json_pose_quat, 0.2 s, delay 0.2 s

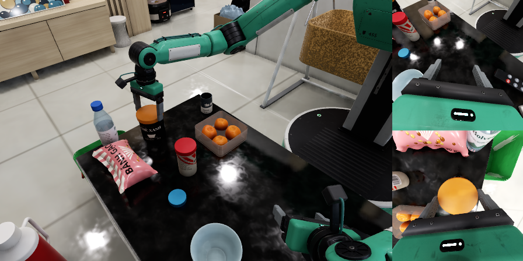R 678 -510 115, 13 3 -99, 26 -96 0, 95. L 657 71 159, -50 -58 -64, -65 74 -15, 80. Camera 974 143 654, -45 -58 -68, -76 64 -4
{"right": {"position": [0.678, -0.510, 0.115], "rotation": [0.008, -0.989, -0.132, -0.066], "gripper": 0.095}, "left": {"position": [0.657, 0.071, 0.159], "rotation": [0.364, 0.291, -0.859, 0.213], "gripper": 0.080}}

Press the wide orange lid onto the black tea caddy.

{"right": {"position": [0.678, -0.510, 0.112], "rotation": [0.007, -0.989, -0.132, -0.066], "gripper": 0.084}}
